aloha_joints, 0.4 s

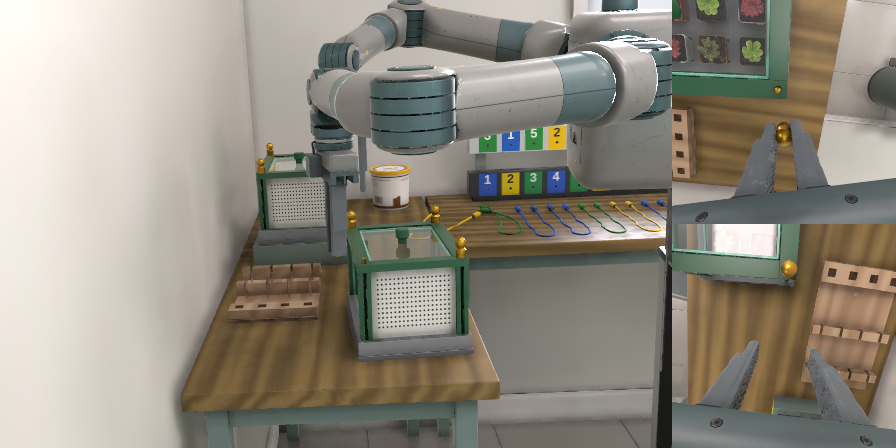R joints 105 31 -106 107 -80 78 -24, 571 -123 236, 0 0 -100, 99 13 0, 60. L joints 90 47 -90 117 -91 90 -87, 540 229 209, 2 1 -100, -39 92 0, 17. Torso joints 787. Base. Camera 334 1522 586, 15 -96 -25, -99 -14 -5
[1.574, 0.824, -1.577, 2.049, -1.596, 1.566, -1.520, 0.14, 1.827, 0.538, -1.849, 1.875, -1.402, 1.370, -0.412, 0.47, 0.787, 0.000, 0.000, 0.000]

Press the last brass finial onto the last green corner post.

[1.605, 0.820, -1.553, 2.170, -1.539, 1.598, -1.395, 0.00, 1.826, 0.538, -1.849, 1.875, -1.403, 1.370, -0.413, 0.47, 0.787, 0.000, 0.000, 0.000]
